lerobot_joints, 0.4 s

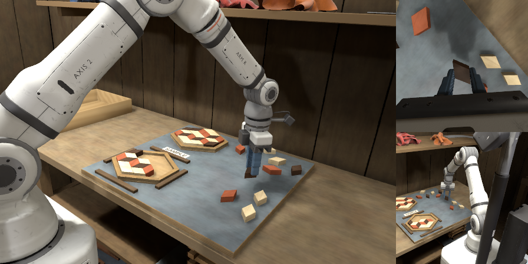R joints 21 39 93 0 47 21, 605 -211 83, 1 0 -100, -67 -75 0, 29. Torso joints 533. Base. Camera -115 -536 495, 75 55 -37, 60 -80 4
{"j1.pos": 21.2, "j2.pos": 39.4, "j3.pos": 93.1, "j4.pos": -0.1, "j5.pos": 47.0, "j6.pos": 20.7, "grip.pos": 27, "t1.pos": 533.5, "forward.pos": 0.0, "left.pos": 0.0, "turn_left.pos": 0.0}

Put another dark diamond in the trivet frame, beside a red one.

{"j1.pos": 13.7, "j2.pos": 30.6, "j3.pos": 110.1, "j4.pos": 0.1, "j5.pos": 38.8, "j6.pos": 35.3, "grip.pos": 0, "t1.pos": 533.5, "forward.pos": 0.2, "left.pos": 0.0, "turn_left.pos": 0.0}
